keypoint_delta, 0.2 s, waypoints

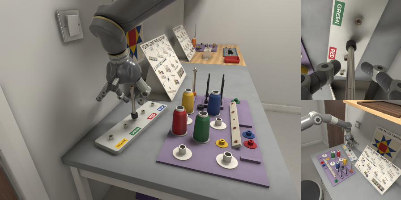R -77 292 611, 12 94 32, -94 0 34, 36, tips 0 -31 176, 30 125 157, 0 29 178, -30 122 159. Base. Camera 404, -2 44 90, 100 4 0

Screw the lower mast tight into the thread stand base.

R514530481482488552467487516t500499500i500500500m500500500r500504496
